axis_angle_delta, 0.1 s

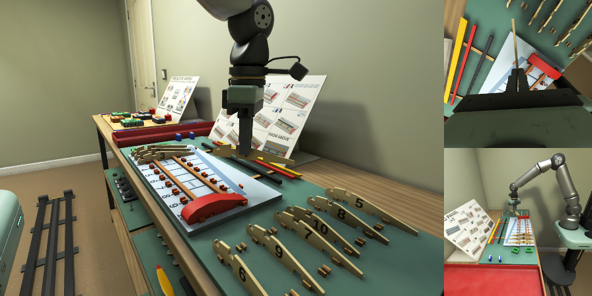R 538 -106 120, 0 0 -100, -79 -61 0, 3. Camera 265 -420 250, 54 78 -30, 82 -57 1

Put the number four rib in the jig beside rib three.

position: -2.0 5.8 0.0; rotation: 0.00 0.00 1.00 13.0; gripper: 0.0
